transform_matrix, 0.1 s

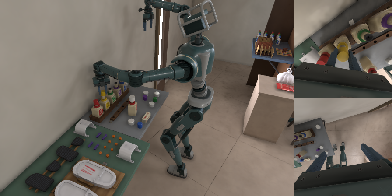R 505 -237 463, 0 0 -100, 0 -100 0, 110. L 565 400 168, 1 -1 -100, -69 -72 0, 32. Base. Camera -225 1368 985, 34 -74 -58, -91 -42 1
right matrix: 1.000 0.000 0.000 0.505 0.000 -1.000 0.000 -0.237 0.000 0.000 -1.000 0.463; gripper: 0.110
left matrix: 0.723 -0.691 0.007 0.565 -0.691 -0.723 -0.008 0.400 0.011 0.001 -1.000 0.168; gripper: 0.032
base: 0.000 0.000 0.000

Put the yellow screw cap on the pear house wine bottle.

left matrix: 0.723 -0.691 0.007 0.565 -0.691 -0.723 -0.008 0.400 0.011 0.001 -1.000 0.163; gripper: 0.000
